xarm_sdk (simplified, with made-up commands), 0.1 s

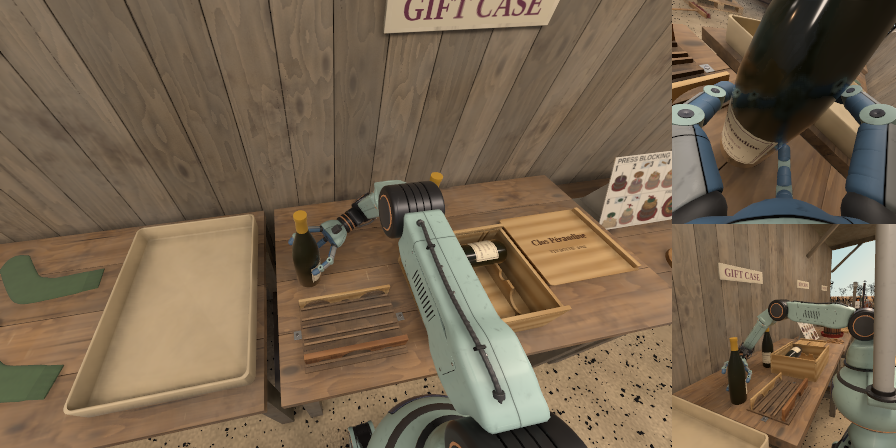R 507 210 901, -42 87 -26, 90 44 0, 108, tips 0 -66 147, 53 30 147, -51 30 146. Base. Camera 46 196 1563, 65 -12 -75, -18 -98 0
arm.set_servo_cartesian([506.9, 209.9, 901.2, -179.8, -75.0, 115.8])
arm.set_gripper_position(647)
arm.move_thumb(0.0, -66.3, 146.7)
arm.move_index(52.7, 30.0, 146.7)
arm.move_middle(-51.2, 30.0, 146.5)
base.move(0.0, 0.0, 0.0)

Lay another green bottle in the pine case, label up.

arm.set_servo_cartesian([508.1, 210.9, 901.1, -179.8, -75.0, 115.7])
arm.set_gripper_position(590)
arm.move_thumb(0.0, -74.3, 146.8)
arm.move_index(42.6, 24.0, 146.7)
arm.move_middle(-40.2, 23.0, 146.4)
base.move(0.0, -0.1, 0.0)
